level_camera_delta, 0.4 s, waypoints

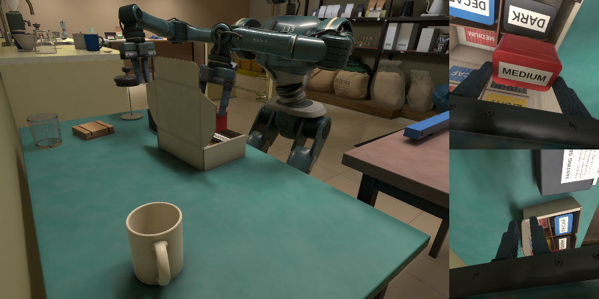R -282 178 1000, 14 98 -15, 74 0 67, 19. L -39 229 829, -18 97 -17, 69 0 -73, 93. Base. Camera 397, 1 40 92, 100 -2 0

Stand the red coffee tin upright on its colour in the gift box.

R500499500 L389518567500501501494 B500500500
